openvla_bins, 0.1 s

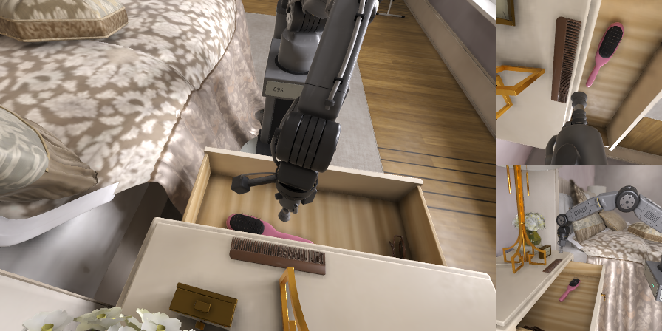R 72 102 474, -5 68 73, -30 -71 64, 40. Camera 1357, 5 -60 -80

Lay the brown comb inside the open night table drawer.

133 141 129 127 134 135 255
